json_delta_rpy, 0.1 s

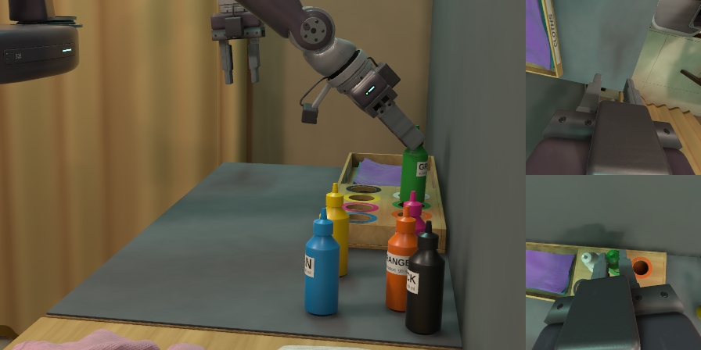R 734 -5 144, 68 19 -71, 26 -97 -1, 21. L 410 296 200, 8 0 -100, -100 -1 -8, 40. Base. Camera 724 -1203 337, -17 96 -21, 98 18 1

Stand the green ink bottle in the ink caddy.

{"right": {"position": {"x": -0.2, "y": -0.2, "z": -2.2}, "grip": 0.16}}
